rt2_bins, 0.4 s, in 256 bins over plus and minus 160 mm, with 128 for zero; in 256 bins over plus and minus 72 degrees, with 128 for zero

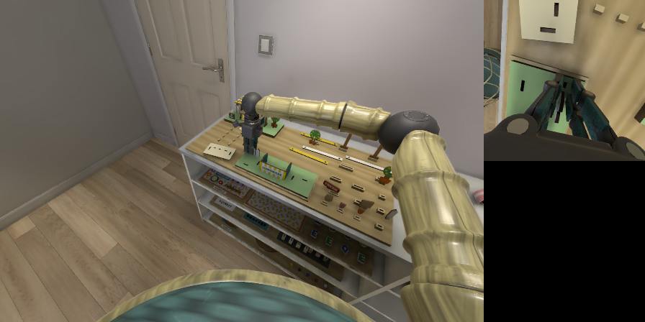R 805 74 62, 0 0 -100, 92 -40 0, 17. Base. Head 9 44. Camera 131 12 630, 71 11 -69, 15 -99 0

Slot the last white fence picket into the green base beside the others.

0 124 119 174 128 128 129 178 128 128 128 128 128
